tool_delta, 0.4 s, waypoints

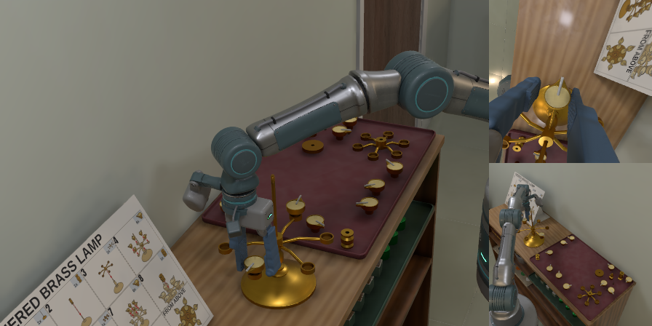R -61 982 1265, 0 100 -1, -90 0 44, 51. Base. Camera 1961, -3 51 86, 100 6 0

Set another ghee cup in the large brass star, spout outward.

R499504476499501499496 B500500500
